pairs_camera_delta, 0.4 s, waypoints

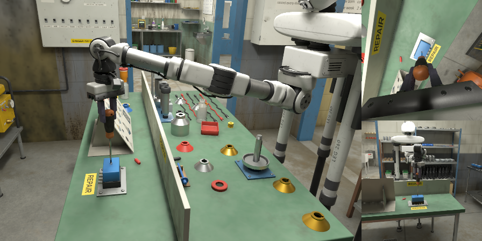R -241 -11 924, -4 92 39, -65 27 -71, 31. Base. Camera 608, 3 -92 -38

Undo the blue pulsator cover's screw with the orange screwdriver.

position x=-1 y=-6 z=-2 rotation rx=-0.2 ry=+4.4 rz=+1.6 grip=-10 | base forward=+0 left=+0 turn_left=+0.0
